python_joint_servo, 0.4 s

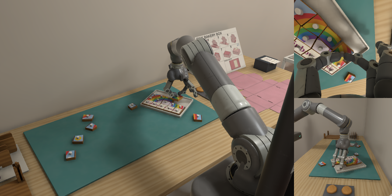R joints 10 60 -27 56 -2 80 55, 720 -303 70, -2 -7 -100, -34 -94 8, 5, tips 0 -17 158, 30 96 176, 0 11 160, -30 95 176. Torso joints 769. Base. Camera -216 596 806, 70 -51 -51, -59 -81 0
arm.servo_j([0.182, 1.054, -0.476, 0.978, -0.033, 1.390, 0.953])
arm.gripper.move(0.005)
arm.move_thumb(0.000, -0.017, 0.158)
arm.move_index(0.030, 0.096, 0.176)
arm.move_middle(0.000, 0.011, 0.160)
arm.move_ring(-0.030, 0.095, 0.176)
torso.move(0.769)
base.move(0.000, 0.000, 0.000)

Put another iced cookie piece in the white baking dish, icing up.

arm.servo_j([0.181, 1.065, -0.470, 0.996, -0.018, 1.353, 0.956])
arm.gripper.move(0.000)
arm.move_thumb(0.000, -0.012, 0.156)
arm.move_middle(0.000, 0.003, 0.156)
